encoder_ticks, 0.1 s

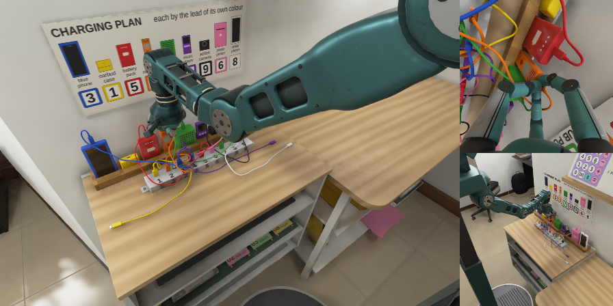R joints -11 42 60 1 -108 10, 654 98 125, 55 1 -83, 83 1 55, 2, tips 0 2 144, 11 6 151, -11 6 152. Torso joints 755. Base. Camera 10 283 592, 61 -42 -67, -55 -83 1
1924,2520,2733,2060,818,2167,2,0,2,144,11,6,151,-11,6,152,755,0,0,2048

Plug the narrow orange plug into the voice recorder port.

1924,2522,2726,2061,820,2167,8,0,-17,152,14,8,151,-14,8,152,755,0,0,2048
